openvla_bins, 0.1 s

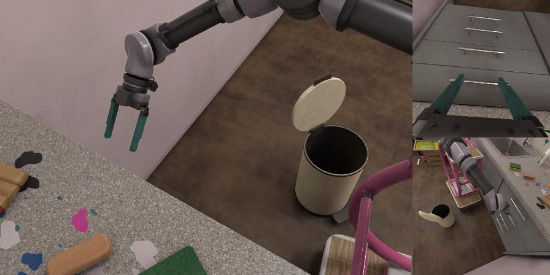R -225 7 888, -31 92 23, 83 38 -40, 80. Camera 1618, -11 -60 -79

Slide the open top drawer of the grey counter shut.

done
